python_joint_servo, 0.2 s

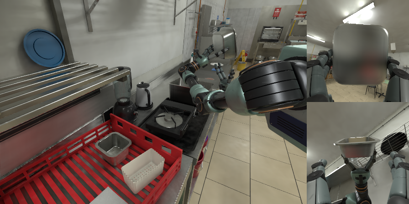R joints 35 -7 42 158 -95 -16, 605 -96 1370, 11 29 95, 99 -15 -7, 126, tips 0 -83 141, 12 82 142, -12 82 142. L joints 50 -10 51 -61 84 -166, 624 -47 1481, -10 -80 59, -98 17 6, 122, tips 0 76 144, 12 -63 147, -12 -64 147. Torso joints 942. Camera -162 573 1628, 85 -24 -47, -28 -96 0
right.servo_j([0.612, -0.130, 0.729, 2.751, -1.656, -0.282])
right.gripper.move(0.126)
right.move_thumb(0.000, -0.083, 0.141)
right.move_index(0.012, 0.082, 0.142)
right.move_middle(-0.012, 0.082, 0.142)
left.servo_j([0.871, -0.180, 0.897, -1.067, 1.463, -2.902])
left.gripper.move(0.122)
left.move_thumb(0.000, 0.076, 0.144)
left.move_index(0.012, -0.063, 0.147)
left.move_middle(-0.012, -0.064, 0.147)
torso.move(0.942)

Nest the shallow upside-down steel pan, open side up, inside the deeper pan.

right.servo_j([0.592, -0.132, 0.770, 2.748, -1.637, -0.274])
left.servo_j([0.870, -0.175, 0.903, -1.063, 1.464, -2.897])
left.gripper.move(0.107)
left.move_thumb(0.000, 0.051, 0.151)
left.move_index(0.012, -0.041, 0.149)
left.move_middle(-0.012, -0.040, 0.149)
